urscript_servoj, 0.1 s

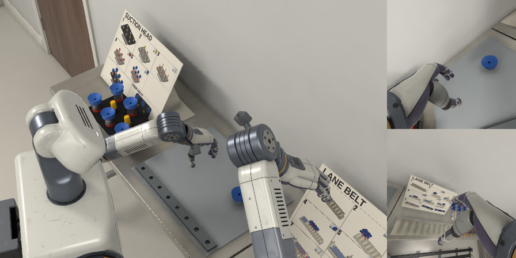R joints 101 33 -58 109 -106 112 -114, 500 -117 519, 0 0 -100, 100 0 0, 96, tips 15 -12 123, 21 106 124, 4 106 125, -13 107 122, -28 104 102. L joints -7 36 8 125 20 -84 32, 447 383 126, -1 1 -100, -94 -35 1, 60, tips 15 -9 124, 24 -84 126, 6 -84 126, -10 -40 66, -22 -39 59. Torso joints 840. Base. Camera 122 -775 1445, 18 69 -70, 96 -28 -3
servoj([1.7554, 0.5839, -1.0089, 1.9102, -1.8564, 1.9588, -1.9820]) # right
rq_move(0) # right
set_thumb([0.015, -0.012, 0.123]) # right
set_index([0.021, 0.106, 0.124]) # right
set_middle([0.004, 0.106, 0.125]) # right
set_ring([-0.013, 0.107, 0.122]) # right
set_little([-0.028, 0.104, 0.102]) # right
servoj([-0.1230, 0.6273, 0.1340, 2.1743, 0.3462, -1.4730, 0.5600]) # left
rq_move(95) # left
set_thumb([0.015, -0.009, 0.124]) # left
set_index([0.024, -0.084, 0.126]) # left
set_middle([0.006, -0.084, 0.126]) # left
set_ring([-0.010, -0.040, 0.066]) # left
set_little([-0.022, -0.039, 0.059]) # left
set_torso([0.840])
set_base([0.000, 0.000, 0.0000])

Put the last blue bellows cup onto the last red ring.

servoj([1.7548, 0.5848, -1.0082, 1.9107, -1.8560, 1.9582, -1.9818]) # right
servoj([0.0022, 0.6017, -0.0161, 2.1042, 0.3460, -1.4339, 0.5021]) # left
set_thumb([0.015, -0.010, 0.124]) # left
set_middle([0.006, -0.085, 0.126]) # left
set_little([-0.021, -0.039, 0.059]) # left
